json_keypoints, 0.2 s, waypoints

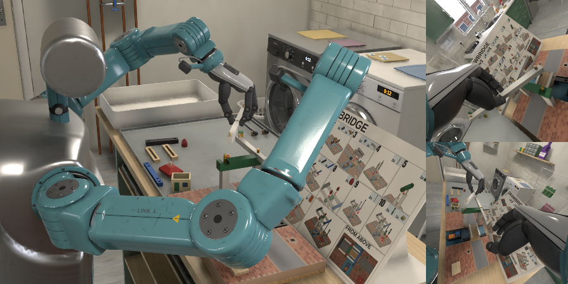R 507 -276 292, -27 27 -93, 71 71 0, 30, tips 15 24 124, 21 69 125, 4 69 125. L 532 21 233, 4 -4 -100, -86 50 -6, 8, tips 15 -34 124, 22 -56 126, 4 -58 126. Base. Camera 41 -1038 673, 35 85 -39, 93 -37 1
{"right": {"points": [538.6, -308.2, 403.5, 488.9, -293.8, 292.4, 524.1, -258.7, 292.3], "thumb": [14.9, 24.3, 124.0], "index": [20.7, 69.1, 125.0], "middle": [4.3, 68.8, 124.9]}, "left": {"points": [527.2, 25.8, 353.3, 520.1, 27.8, 232.7, 544.2, 13.8, 234.3], "thumb": [14.6, -33.8, 123.9], "index": [21.9, -55.8, 125.7], "middle": [4.0, -57.6, 125.6]}, "base": [0.0, 0.0, 0.000]}

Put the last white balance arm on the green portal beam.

{"right": {"points": [538.6, -308.1, 403.4, 489.0, -293.7, 292.3, 524.0, -258.7, 292.2], "thumb": [14.8, 24.1, 124.0], "index": [21.1, 69.4, 124.8]}, "left": {"points": [508.3, 6.3, 355.2, 505.4, 4.4, 234.8, 524.0, -2.7, 236.2], "thumb": [17.0, -48.9, 119.0], "index": [20.0, -45.0, 121.6], "middle": [4.2, -52.5, 123.4]}, "base": [0.0, 0.2, 0.000]}
